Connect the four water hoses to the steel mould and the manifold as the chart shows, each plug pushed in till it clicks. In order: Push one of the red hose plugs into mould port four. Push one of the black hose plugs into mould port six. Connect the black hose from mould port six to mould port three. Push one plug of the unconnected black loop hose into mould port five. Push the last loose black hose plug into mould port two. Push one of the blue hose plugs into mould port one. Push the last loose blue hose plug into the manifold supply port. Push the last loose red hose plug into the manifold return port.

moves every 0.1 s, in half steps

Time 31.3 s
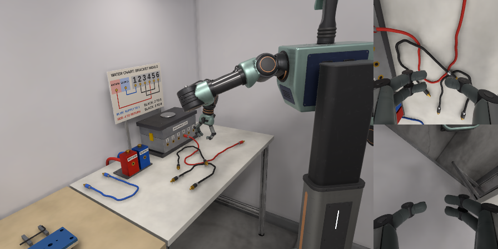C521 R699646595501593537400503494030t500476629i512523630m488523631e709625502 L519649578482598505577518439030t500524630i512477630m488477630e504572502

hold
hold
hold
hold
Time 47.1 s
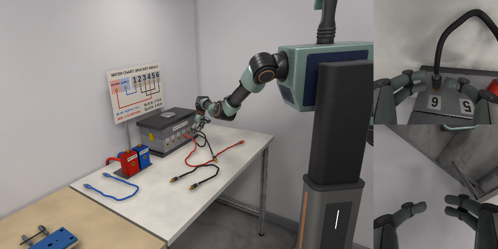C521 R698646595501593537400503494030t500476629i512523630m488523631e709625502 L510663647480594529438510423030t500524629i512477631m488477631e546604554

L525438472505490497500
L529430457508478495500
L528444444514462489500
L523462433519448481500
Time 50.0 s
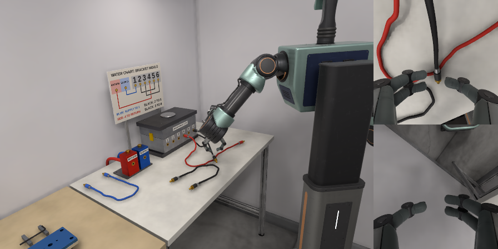C521 R698646595501593537400503494030t500476629i512523630m488523631e709625502 L531668573490599498598511519030t500524629i512477631m488477631e526605495

hold
L501500497
L503508493
L504518488
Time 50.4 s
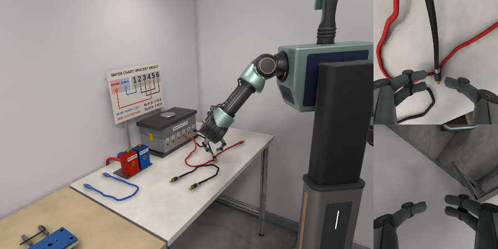C521 R698646595501593537400503494030t500476629i512523630m488523631e709625502 L531669572490599498598511518030t500524629i512477631m488477631e526605495

L503532486503498501500
L502542489t500497500i500503500m500503500
L503538493t500497499i500503499m500503499
L503528498t500498500i500502500m500503500
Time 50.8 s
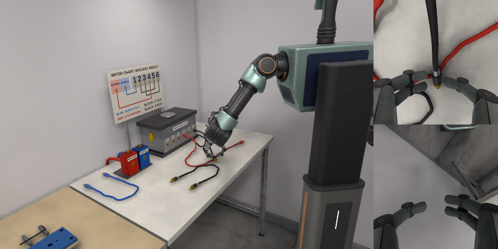C521 R698646595501593537400503494030t500476629i512523630m488523631e709625502 L532677570490599499598510520026t500522629i512479631m488479631e531608493

L503512501t500497499i500503499m500503499
L502504499t500500501i500501500m500501500
Lt500498499i500503499m500503499
Lt500498500i500504500m500504500
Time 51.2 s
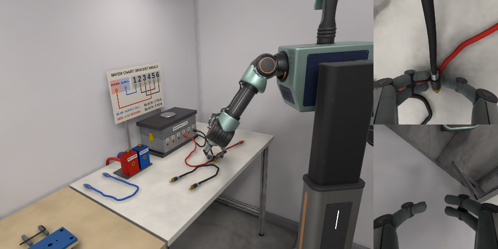C521 R698646595501593537400503494030t500476629i512523630m488523631e709625502 L532679571489599499598511519022t500520629i512481630m488481630e533610493

Lt500496500i500504500m500505500
Li500504501m500504501
Lt500497500i500504500m500505500
Lt500502500i500499500m500505500
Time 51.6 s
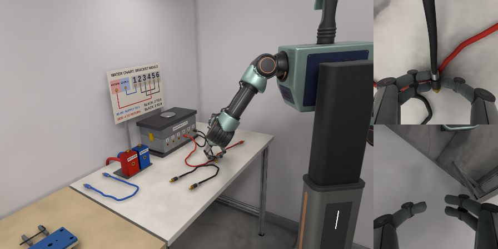C521 R698646595501593537400503494030t500476629i512523630m488523631e709625502 L532679570489599499598511519015t500517629i512485631m488486631e532610493

Lt500501500i500501500m500501500
Lt500495497i500505498m500503498
Lt500489494i500509496m500506496
Lt500493497i500505498m500504498
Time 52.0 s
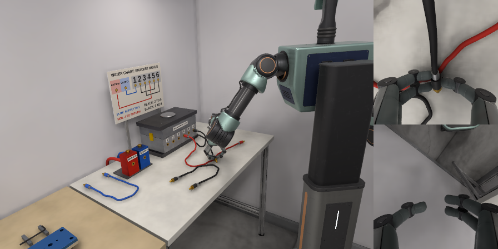C521 R698646595501593537400503494030t500476629i512523630m488523631e709625502 L532679570489599499598511519013t500517629i512487630m488487630e532610493

Lt500493496i500505497m500505497
Lt500491495i500506497m500506496
L500498500m500507496
Lt500489495i500508497m500509496
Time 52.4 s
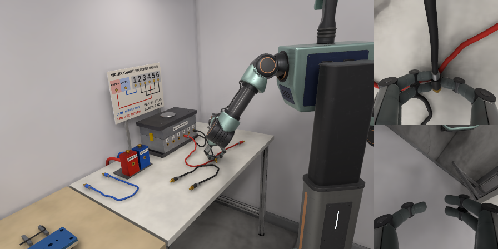C521 R698646595501593537400503494030t500476629i512523630m488523631e709625502 L532679571489599499598511519013t500517629i512487630m488487630e532610493

Lt500489494i500508496
Lt500488494i500509496m500510495
hold
Lt500488493
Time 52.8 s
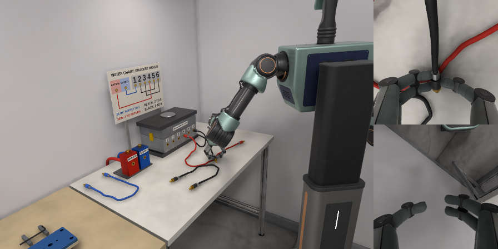C521 R698646595501593537400503494030t500476629i512523630m488523631e709625502 L532679571489599499598511519012t500516629i512487630m488487631e532610493

L502488499m500511495
L502470499i500510495m500511494
L502448499t500487492
L499428498m500512494
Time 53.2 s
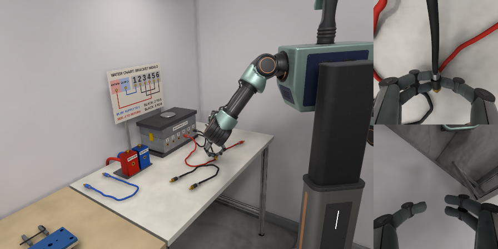C521 R698646595501593537400503494030t500476629i512523630m488523631e709625502 L532673571489599499598511519012t500516629i512487630m488487631e528606493

L501426497
L502440496t500486491i500511494m500512493
L503460498m500513493
L502480499
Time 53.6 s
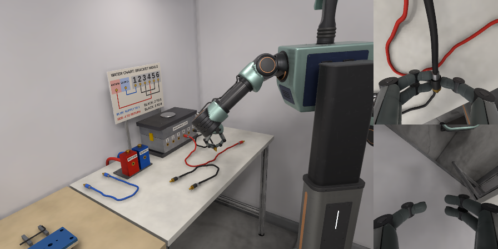C521 R698646595501593537400503494030t500476629i512523630m488523631e709625502 L532662571489599499598511519012t500516629i512487630m488487631e518596494

hold
hold
hold
L497496502503510501500
L493492507505520504500
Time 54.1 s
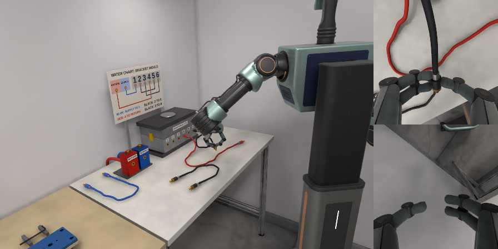C521 R698646595501593537400503494030t500476629i512523630m488523631e709625502 L531660571489599500598511517012t500516630i512487630m488487631e517595495

L489488512510532508500
L485486514511542510500
L482486516510548512500
L481486519511548514500
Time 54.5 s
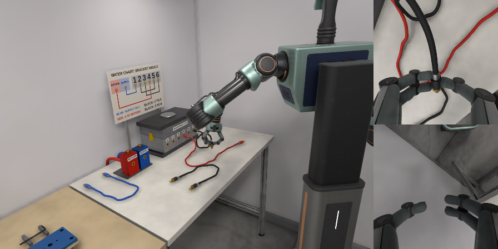C521 R698646595501593537400503494030t500476629i512523630m488523631e709625502 L528658575484598511598517489012t500516630i512487630m488487631e512588494

L481486519510548515500
L481486519505550516500
L480488520504550517500
L478490521504550517500
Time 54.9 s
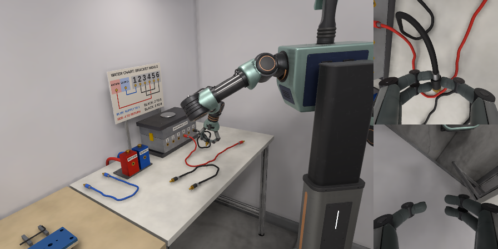C521 R698646595501593537400503494030t500476629i512523630m488523631e709625502 L523656580479595522585529456012t500516630i512487630m488487631e507579495

L478490521502550518500
L478490521499550520500
L479492523494552520500
L479494523493552519500
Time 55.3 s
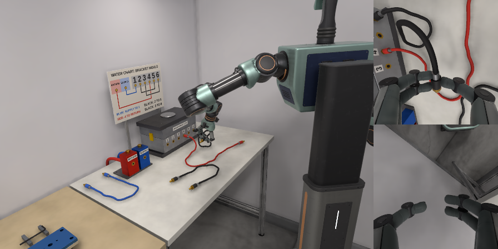C521 R698646595501593537400503494030t500476629i512523630m488523631e709625502 L518654585476592529558538428012t500516630i512487630m488487631e506576497

L477496524491552520500
L477500524489550519500
L477502524486552519500
L477504524486552519500
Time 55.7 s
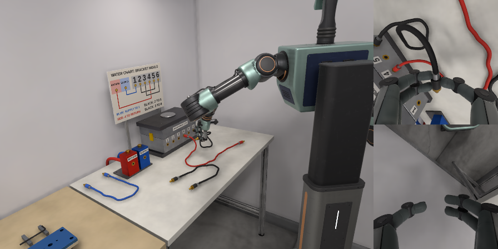C521 R698646595501593537400503494030t500476629i512523630m488523631e709625502 L513654591475592531522537409012t500516630i512487630m488487631e508582497

L477506524488552518500
L477510524488552518500
L477514524486554516500
L477516524488552515500t500485490i500510495
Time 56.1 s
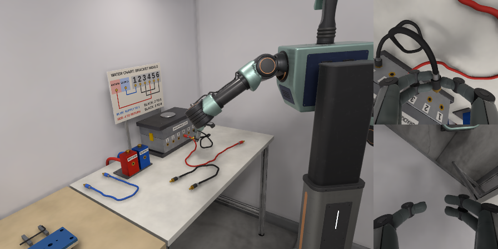C521 R698646595501593537400503494030t500476629i512523630m488523631e709625502 L507657596476592531481527406012t500516630i512487630m488487631e513590500

L474520526488554515500
L471524528487552513500
L457526537487550513500
L447526544489544512500
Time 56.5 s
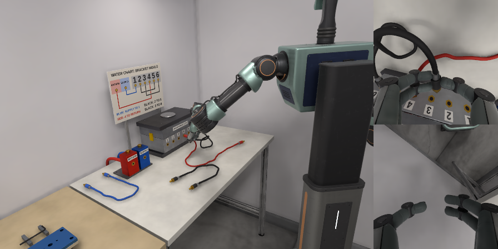C521 R698646595501593537400503494030t500476629i512523630m488523631e709625502 L500663603479593531445515418012t500516629i512487630m488487631e518598506

L452520540494530509500
L462510529499514506500
L480502513499504503500
L492498503
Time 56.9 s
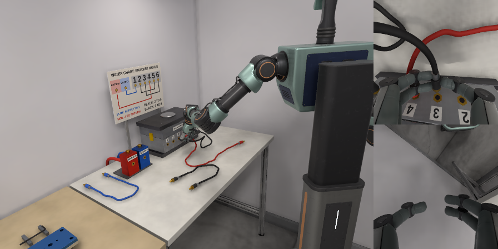C521 R698646595501593537400503494030t500476629i512523630m488523631e709625502 L492666610481593531434511426012t500516629i512487630m488487631e521602515

hold
hold
hold
hold
L492496505501500502500
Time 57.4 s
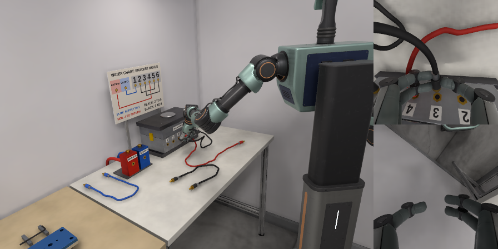C521 R698646595501593537400503494030t500476629i512523630m488523631e709625502 L491666610480593531434510426012t500516629i512487630m488487631e522602515

L482494512502502503500
L480494513
L483496511
L487498509
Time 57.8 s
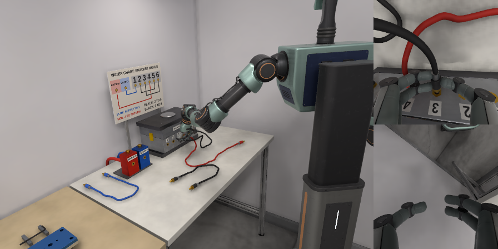C521 R698646595501593537400503494030t500476629i512523630m488523631e709625502 L487666613479593532433510427012t500516629i512487630m488487631e522602519

L488498508
L488496510
L483496514501500502500
L479496516
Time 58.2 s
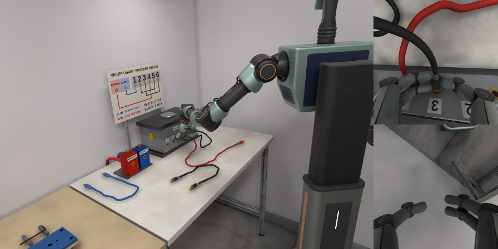C521 R698646595501593537400503494030t500476629i512523630m488523631e709625502 L485666615479593531433510426012t500516629i512487630m488487631e523602522

L478496517
hold
Lt500486491i500511494
L493496504
